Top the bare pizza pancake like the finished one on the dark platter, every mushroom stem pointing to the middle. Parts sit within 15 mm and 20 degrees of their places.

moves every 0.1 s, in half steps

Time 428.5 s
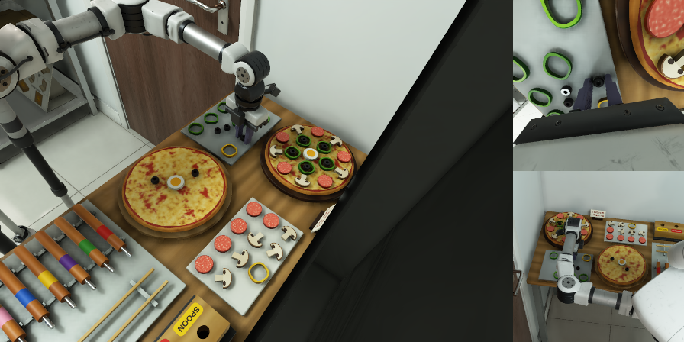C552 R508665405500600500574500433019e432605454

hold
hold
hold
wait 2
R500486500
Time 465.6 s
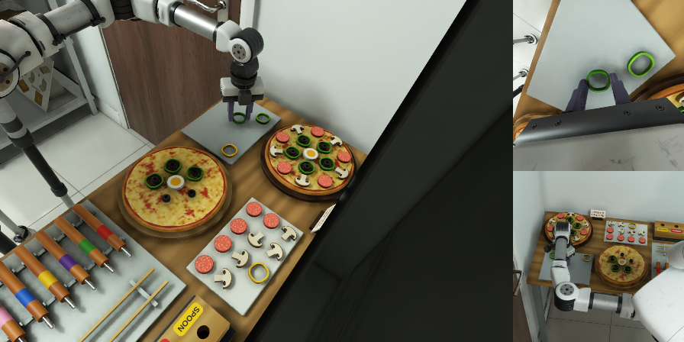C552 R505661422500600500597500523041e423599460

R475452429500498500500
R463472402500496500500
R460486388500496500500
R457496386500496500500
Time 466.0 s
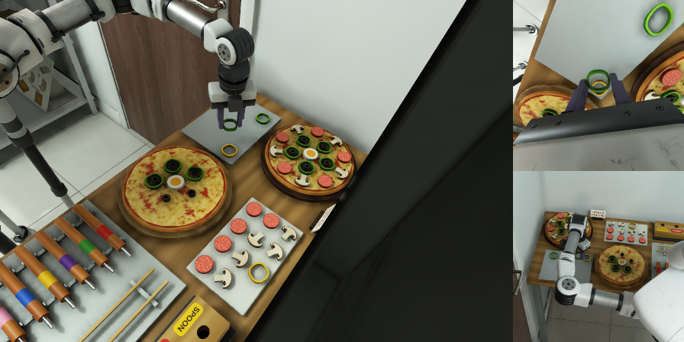C552 R498652405500600500597500525041e425594458

R457500386
R457500386500496502500
R457500386
R457500386498496500500
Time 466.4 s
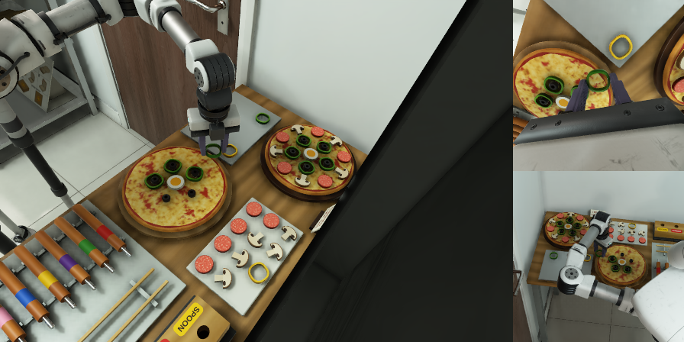C552 R489652380500600501596500528041e434592450

R460502392498496500500
R463504402500496500500
R470510423
R479512444500498500500
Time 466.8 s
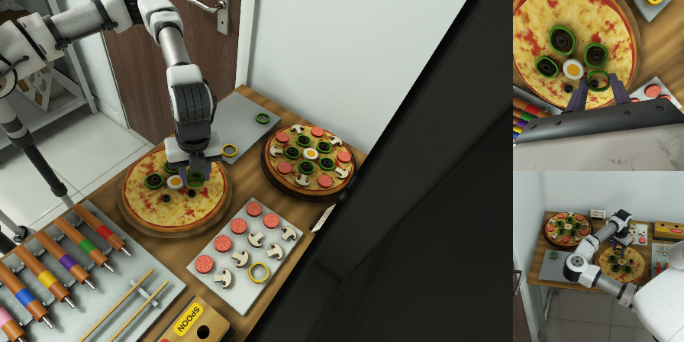C552 R480653357500600501595500530041e443591439

R490508469
hold
R500498500498500500500
hold
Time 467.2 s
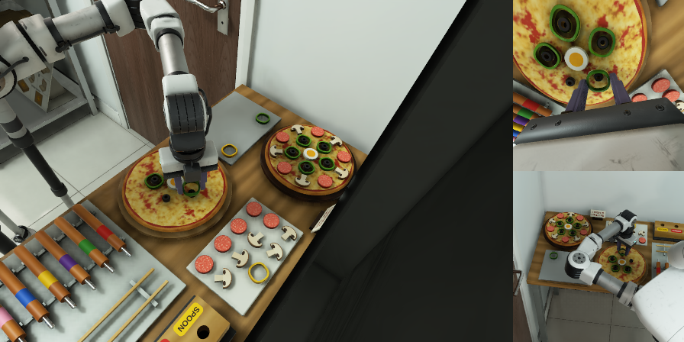C552 R478654353500600500595500531041e445591437

R500502500
R500516498e504514498
R500528498500498500500e504520500
R500528498
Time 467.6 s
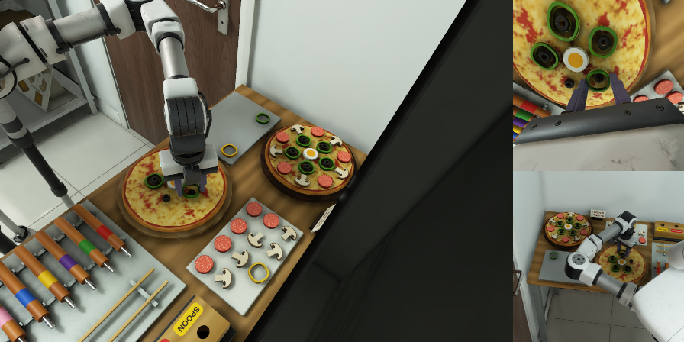C552 R478656352500600500595500531041e445593437

R500520500500500500509
R500512500
R500504500
hold
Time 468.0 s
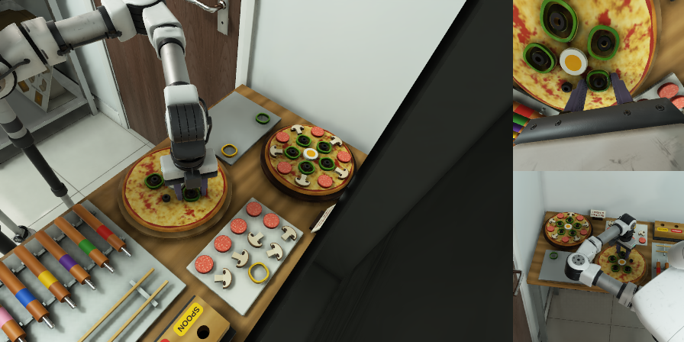C552 R478660352500600500595500531050e446595437

hold
hold
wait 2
R500486500
R503472506
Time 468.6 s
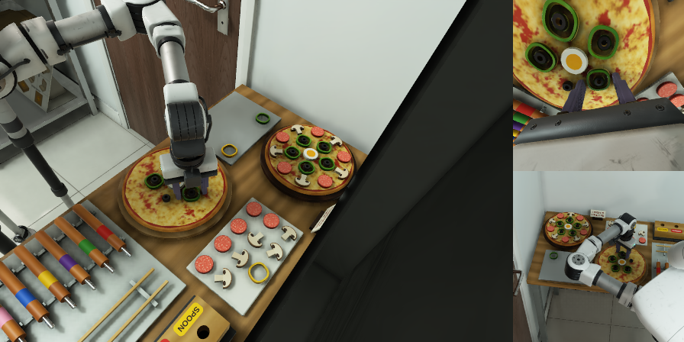C552 R478658352500600500595500531050e445594437

R516468528
R531474555500502500500
R546482579500506500500
R556492596500508500500
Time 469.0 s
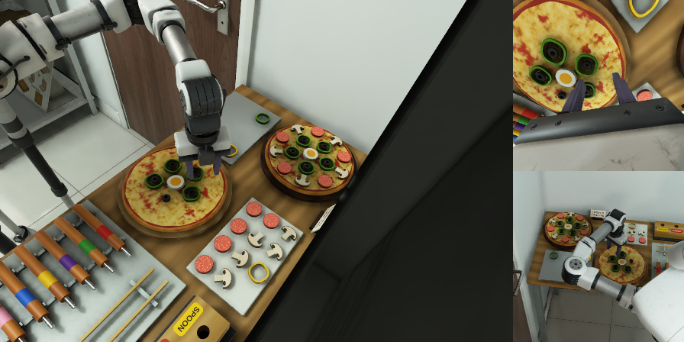C552 R486653365500600500596500529050e441592443

R559500603500506500500
R559502603500506500500
R559500603500508500500
R559500603500508500500
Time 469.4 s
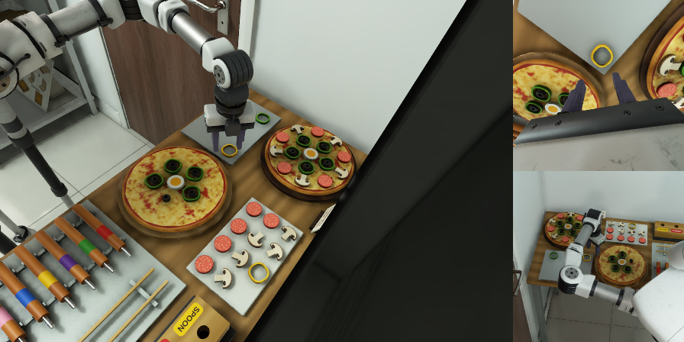C552 R499653388500600499597501524050e434594450

R560502605500506500500
R559502603502506500500
R561500603502506498500
R559502601500506498500
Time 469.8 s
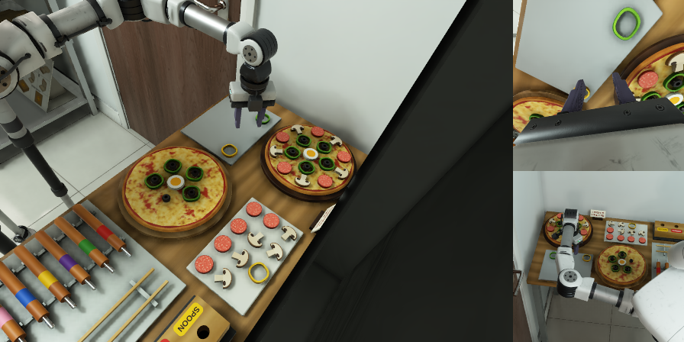C552 R512653410500600499598500519050e432596452

R554512596500508500500
R549522585502508500500
R538528564
R528528543500504498500
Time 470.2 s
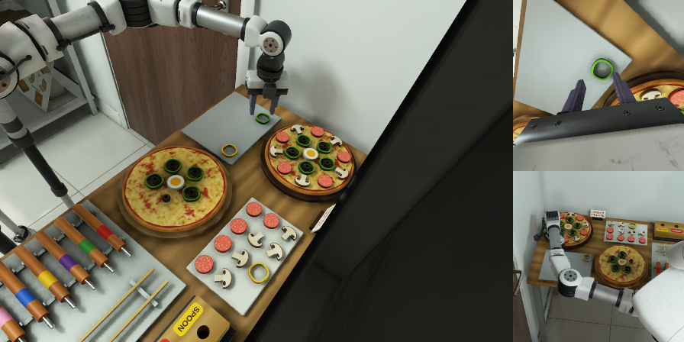C552 R522658427500600500599500515050e434599451

R515520520
hold
R500500500502500500500
hold
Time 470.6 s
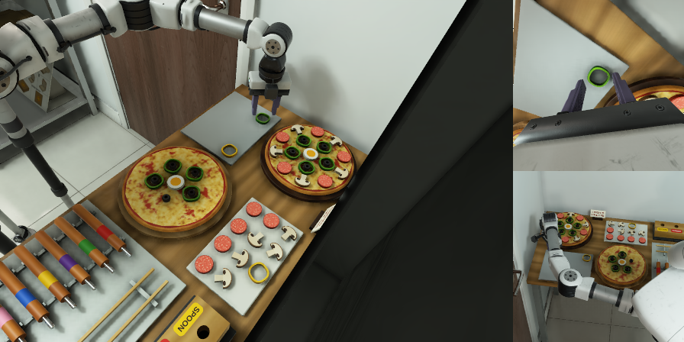C552 R523659428500600500599500514050e435601450

R500502500
R500514498
R500528496
R502528498
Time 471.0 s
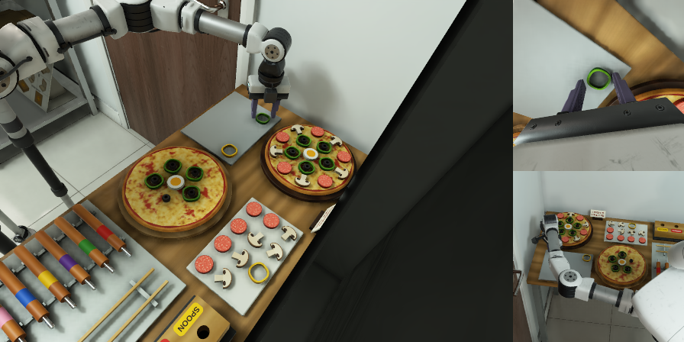C552 R523663428500600500599500514050e435602450

R502520500500500500490
R500512500
hold
hold
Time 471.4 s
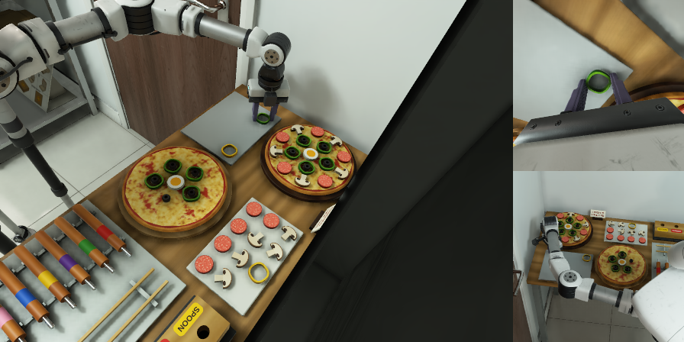C552 R523665428500600500599500514042e435603450

hold
hold
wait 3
R500486500
R498470496
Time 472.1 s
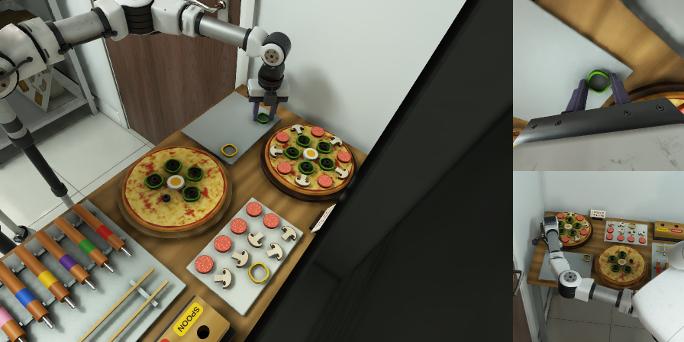C552 R523664428500600500599500514040e435603450

R488452485500504500500
R478442469500508500500
R458452441500510500500
R441470417500512500500
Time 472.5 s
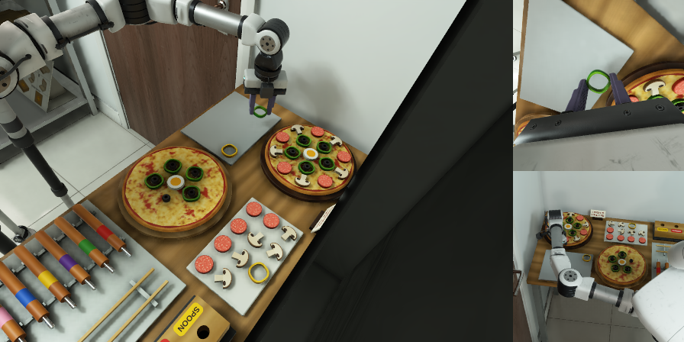C552 R518654421500600500600500509040e433597452

R432486406500516500500
R429496402498516500500
R429500402498516500500e495500505
R429500402500516502500e504504498
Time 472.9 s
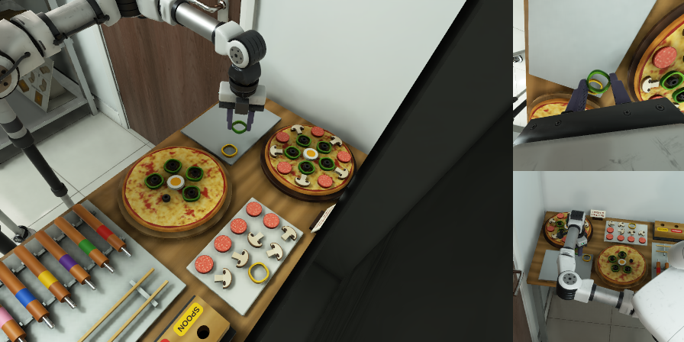C552 R505652403501600500600499499040e429595455

R429500400500514502500e509500493
R429500400498514500500
R429500402498516500500
R429500402500516502500
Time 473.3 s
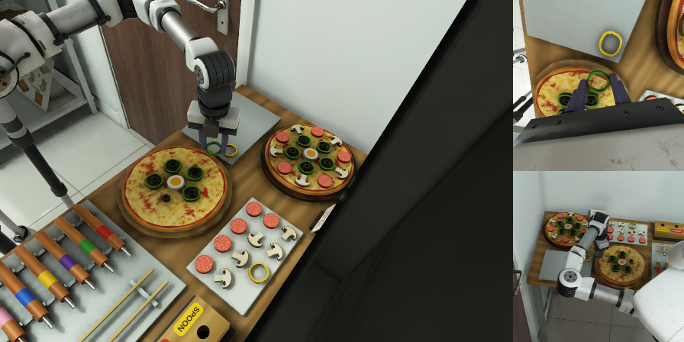C552 R489652382501600500599499488040e432594452

R431500400500516502500
R431500402500516500500
R434502410498514500500
R439506417498514500500
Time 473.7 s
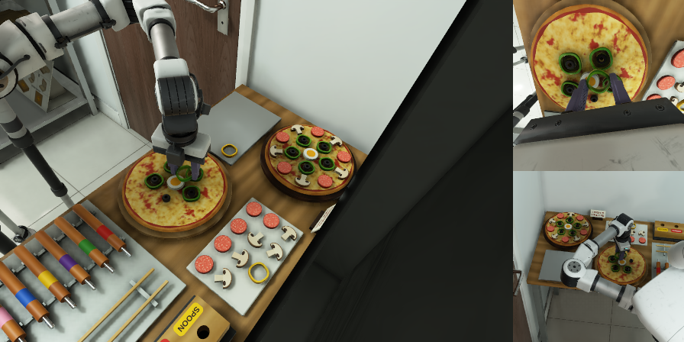C552 R474652361500600501597500476040e440592444

R451510432498512500500
R463510450500510502500
R481506474
hold
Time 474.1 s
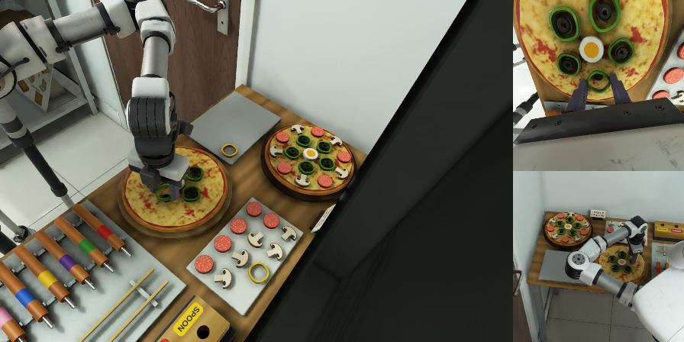C552 R464654348500600500595500468040e445592437

hold
hold
R500516500
R500530500
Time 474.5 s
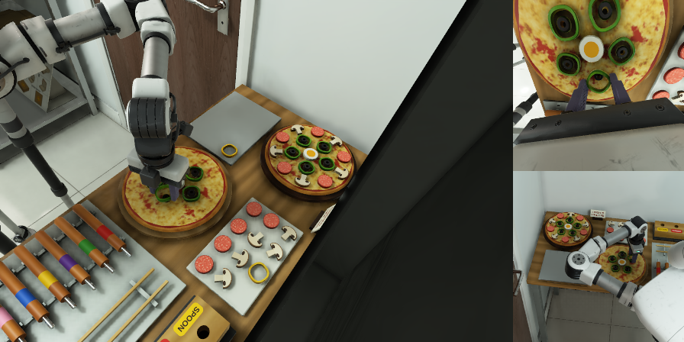C552 R464655348499600500595501468040e445593437

R500530500
R500522500500500498510
hold
R500504500500500500500
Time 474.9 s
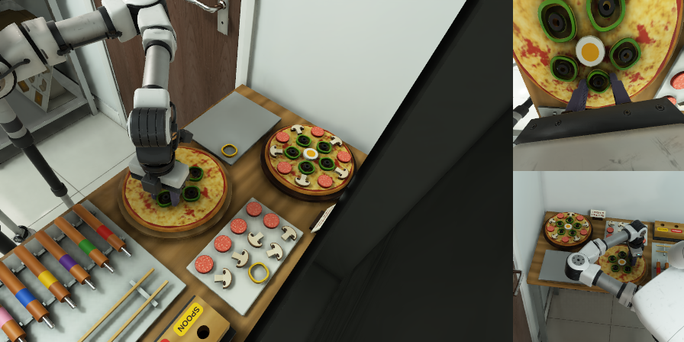C552 R464660348500600500595500468040e446595437

hold
hold
hold
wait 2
R500488500
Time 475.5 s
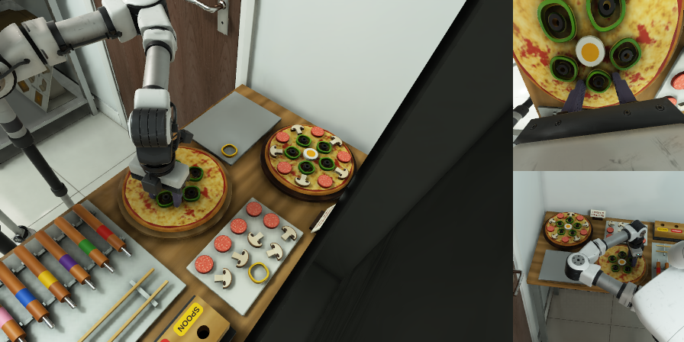C552 R464660348500600500595500468050e446595437

R502474498
R521468487500494500500
R543472472500486500500
R563482458500478500500
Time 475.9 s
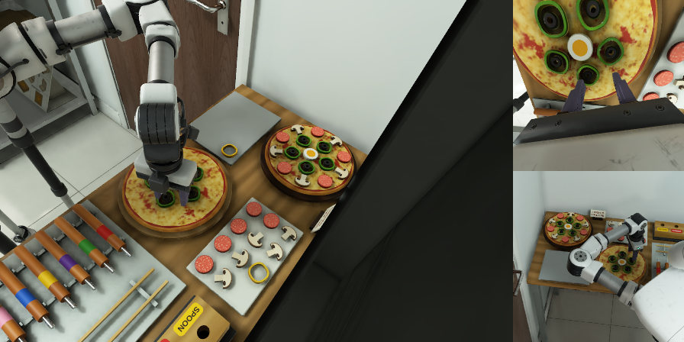C552 R468654345500600500596500473050e448592433

R580490448500472500500
R586498443500470500500
R586502443500468500500
R580512446500468498500
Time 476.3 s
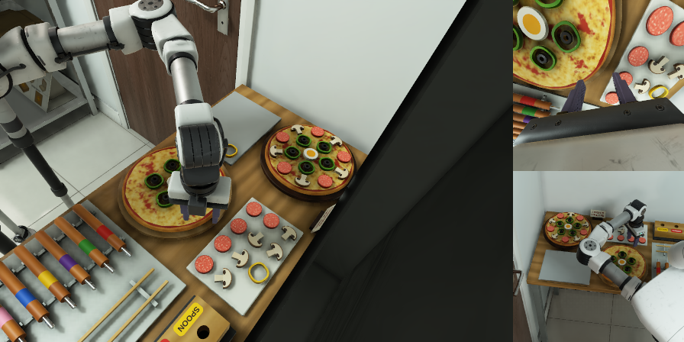C552 R488653332499600500600501498050e455592418

R573524453500470498500
R556530463500476498500
R537530475500482498500
R519520488
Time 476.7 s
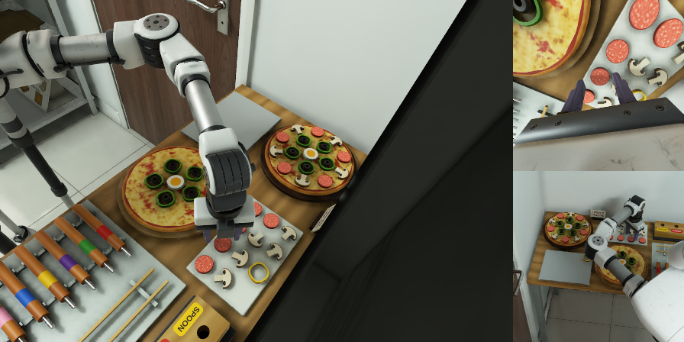C552 R499659324500600500599500514050e459596407

hold
R500500500500500500500
R500500502
R500502500
R500514500
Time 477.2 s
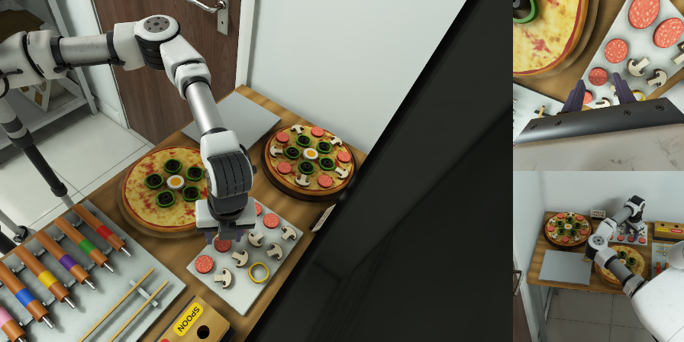C552 R499660324500600500599500514050e459596406

R500526498
R500528498
R500520498500500500487
R500510500
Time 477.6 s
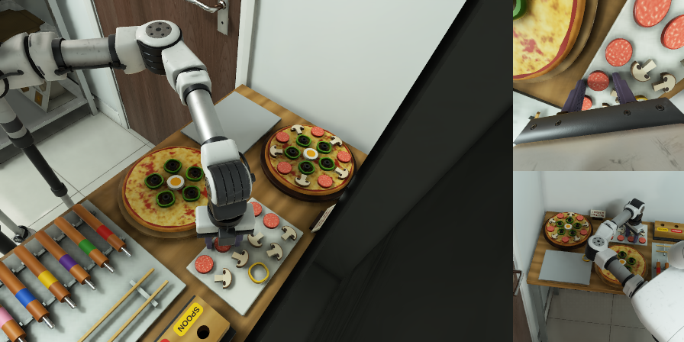C552 R499665324500600500599500514050e460599406

R500506500
hold
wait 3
R500490500
R498474500
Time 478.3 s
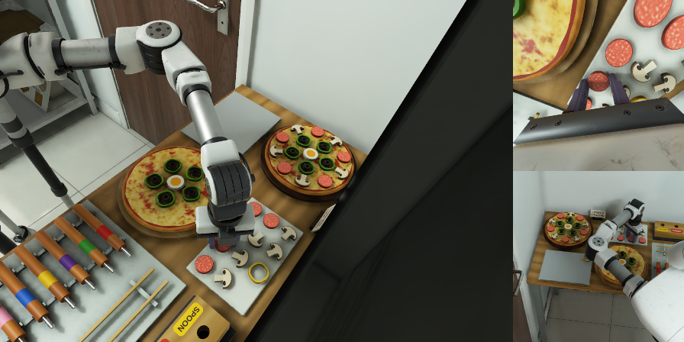C552 R499664324500600500599500514038e460599406

R491456505500496500500
R477446513500492500500
R451450528500488500500
R430462539500486500500
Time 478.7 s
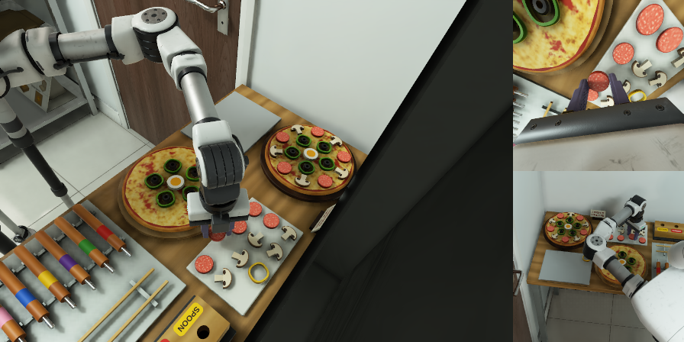C552 R493654327500600500598500519038e458593411

R423482544500486500500e476488564
R427500541500486500500
R440510536500488502500
R455510526500490502500
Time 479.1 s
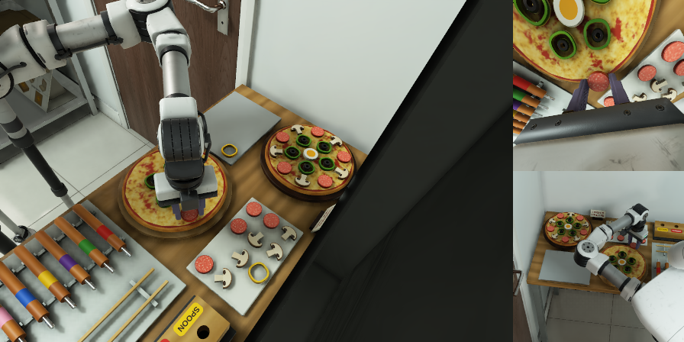C552 R479653335501600500596500528038e453591423

R473506513
hold
hold
hold
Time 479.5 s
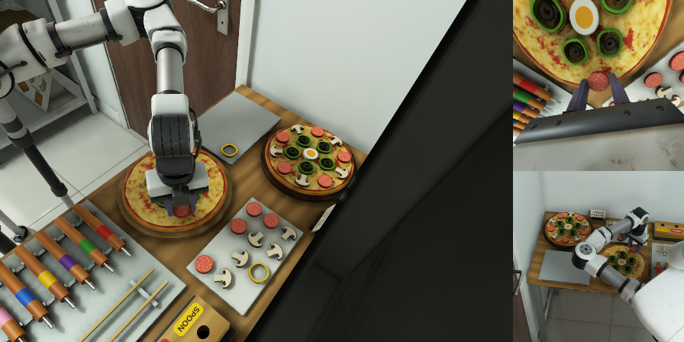C552 R475654338500600500595500531038e451590426

R500516498
R498530498
R498530498
R500520500500500500508
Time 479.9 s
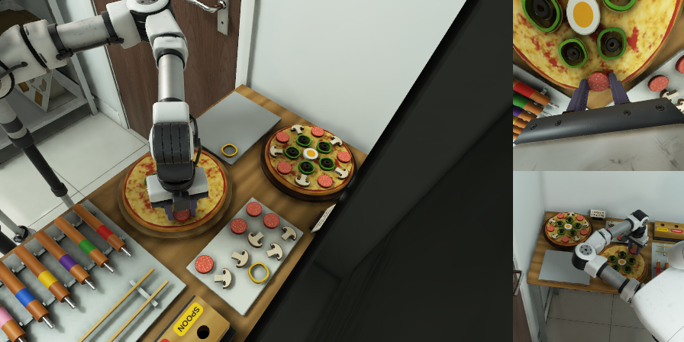C552 R475658337500600500595500531038e452593425

R500512500
hold
hold
hold
hold
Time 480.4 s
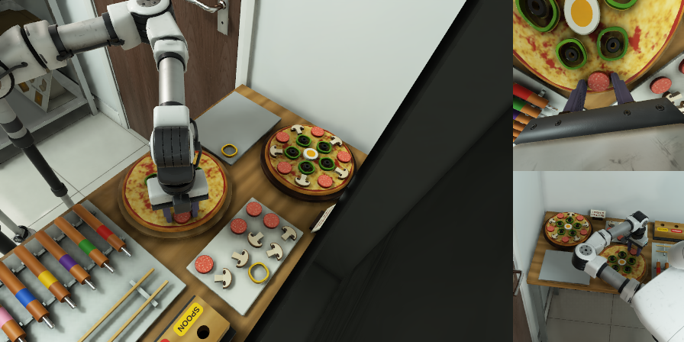C552 R475660337500600500595500531046e452593425

R500486500
R506474499
R528470498
R554472497
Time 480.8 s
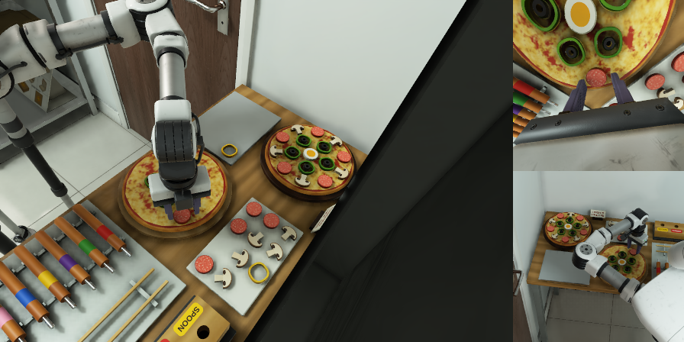C552 R476656337500600500595500531046e452592425

R580482496
R598494496
R598510496
R588524495
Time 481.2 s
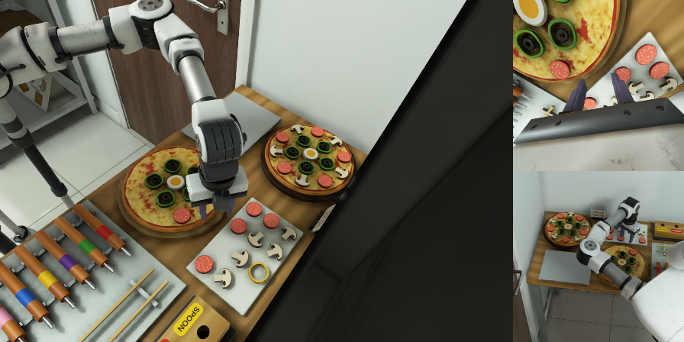C552 R494653336499600500595501531046e455593417

R568530495
R548530498
R526518499
R508508499
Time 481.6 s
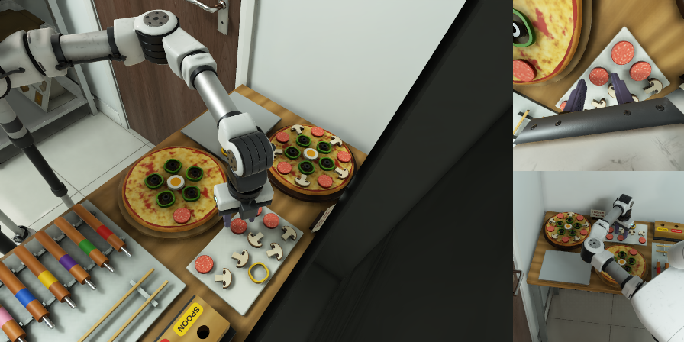C552 R507659336499600500595501531046e458596412

hold
hold
R500514500
R500528498
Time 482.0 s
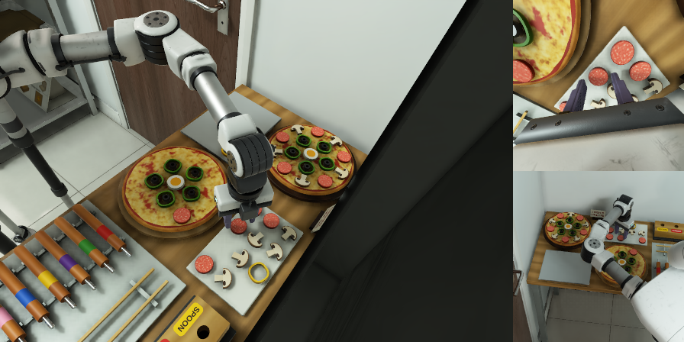C552 R507660335500600500595500531046e458597412

R500530498
R500520500500500500491
R500510500
hold
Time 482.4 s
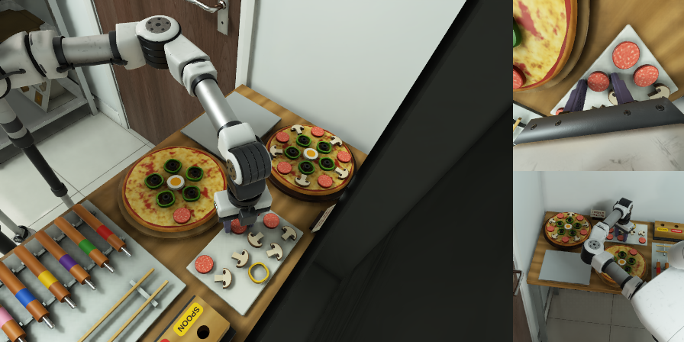C552 R507665335500600500595500531046e458599411

R500502500
hold
hold
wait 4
R498502500
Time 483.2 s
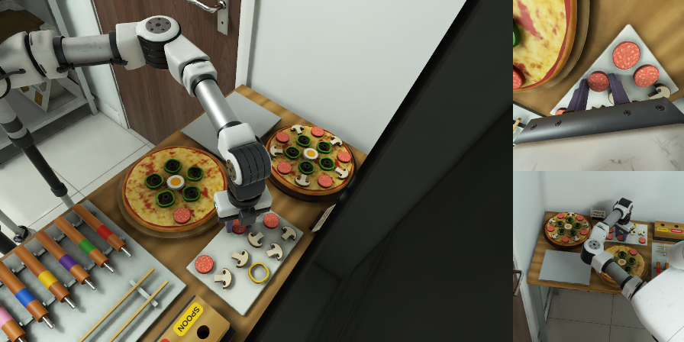C552 R507665335500600500595500531038e458599411

hold
hold
hold
R500490500
R498474502
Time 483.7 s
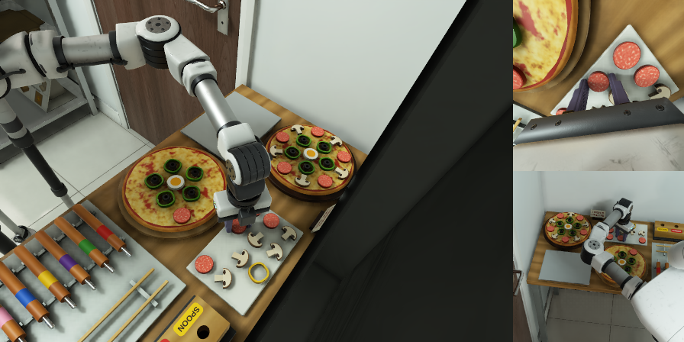C552 R507665335500600500595500531038e458599412

R493454511500498500500
R485444524500496500500
R468450550500494500500
R455464572500494500500
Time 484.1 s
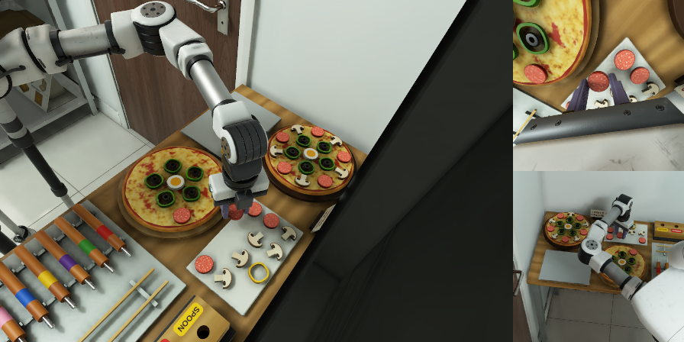C552 R503655341500600500594500533038e455593418

R450484581500492500500
R451500575500492500500
R459508562500494500500
R471510544500496502500
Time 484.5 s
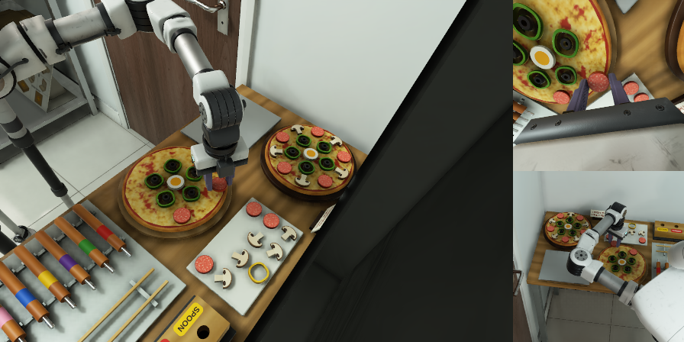C552 R493653357501600500592499538038e446591435

R485508524
hold
hold
hold
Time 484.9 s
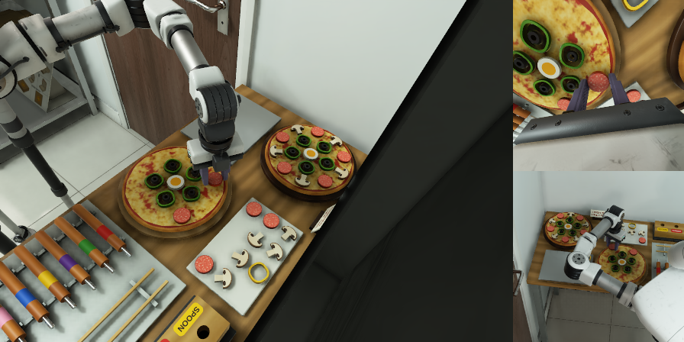C552 R491654360500600500592500539038e444591438

R500514498
R500528498
R500530498
R500522500500500500508
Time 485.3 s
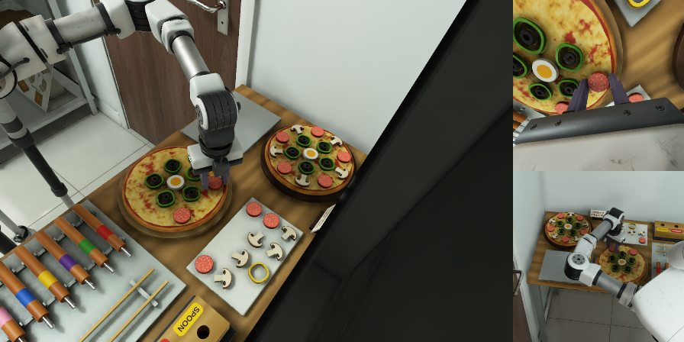C552 R491659360500600500592501539038e445593437

R500512500
hold
hold
hold
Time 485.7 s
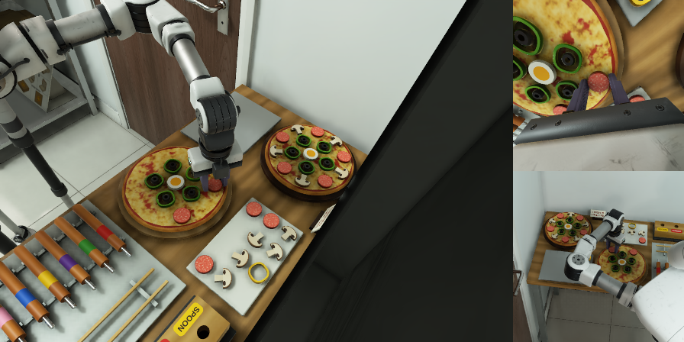C552 R491660360500600500592500539038e445594437

hold
hold
hold
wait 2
R500488500
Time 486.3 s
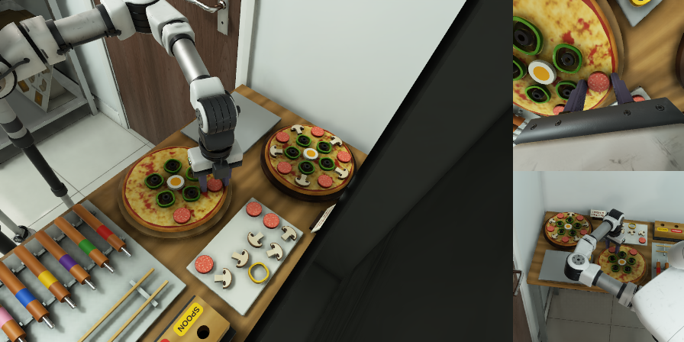C552 R491660360500600500592501539046e445594437

R504476498
R521470489
R541472477
R562482466
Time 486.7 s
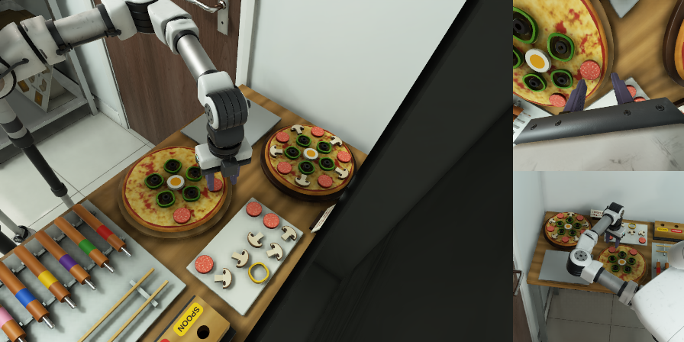C552 R496655357500600500592501539046e447592434

R579490456
R587498453
R587502453
R579514456
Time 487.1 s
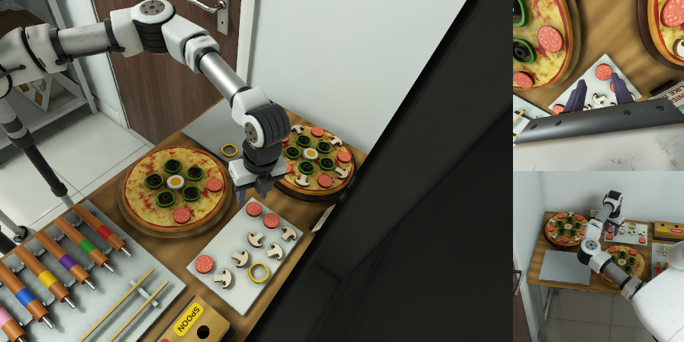C552 R516653346499600500592501539046e456593417

R570526461
R555532471
R540528481
R521518489
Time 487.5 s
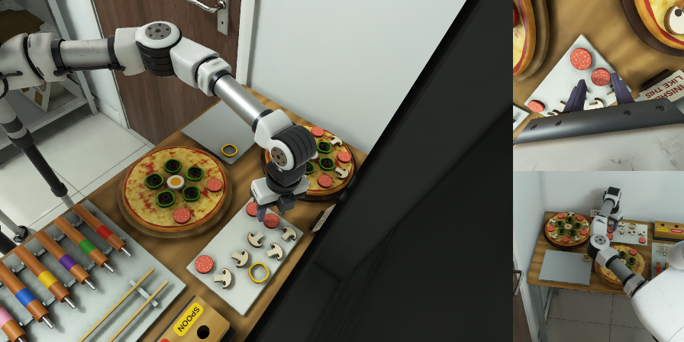C552 R526659340499600500592501539046e460598403

hold
hold
hold
R502514500
